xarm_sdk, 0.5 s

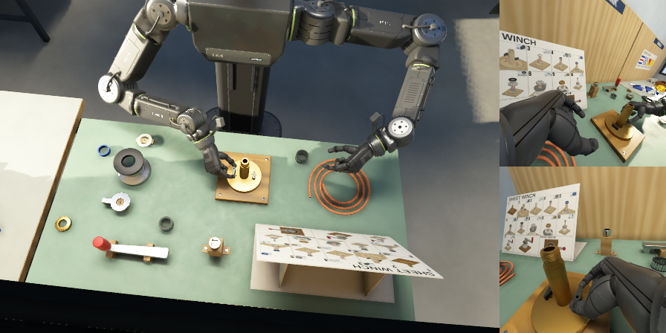R 417 15 838, 2 71 -70, 100 -1 1, 13, tips 13 21 104, 12 56 105, 6 37 59, -8 34 52, -18 33 48. L 397 292 950, -21 -80 -57, -97 26 -1, 25, tips 13 -13 105, 13 -65 106, 6 -37 62, -8 -34 55, -18 -33 50. Camera 840 64 1819, -41 0 -91, -9 100 4
right.set_servo_cartesian([416.8, 15.0, 838.5, 179.1, -45.2, 89.9])
right.set_gripper_position(140)
right.move_thumb(12.9, 20.7, 104.4)
right.move_index(12.4, 56.3, 105.4)
right.move_middle(5.6, 36.7, 59.1)
right.move_ring(-8.3, 34.4, 52.5)
right.move_little(-18.3, 32.9, 48.0)
left.set_servo_cartesian([397.5, 292.5, 949.7, -179.5, -55.3, -105.4])
left.set_gripper_position(268)
left.move_thumb(12.8, -13.2, 104.6)
left.move_index(12.7, -65.5, 105.5)
left.move_middle(5.5, -36.8, 62.0)
left.move_ring(-8.0, -33.5, 55.4)
left.move_little(-18.2, -32.7, 50.1)

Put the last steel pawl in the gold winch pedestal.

right.set_servo_cartesian([416.9, 14.3, 837.2, 179.1, -44.7, 88.8])
right.set_gripper_position(0)
right.move_thumb(13.3, 23.8, 104.0)
right.move_index(12.8, 52.8, 104.6)
right.move_middle(5.5, 36.7, 58.9)
right.move_ring(-8.4, 34.5, 52.3)
right.move_little(-18.1, 32.9, 47.9)
left.set_servo_cartesian([397.6, 292.5, 949.6, -179.4, -55.3, -105.4])
left.set_gripper_position(269)
left.move_thumb(12.9, -12.5, 104.5)
left.move_index(12.8, -65.6, 105.5)
left.move_middle(5.5, -36.8, 61.5)
left.move_little(-18.1, -32.7, 50.2)
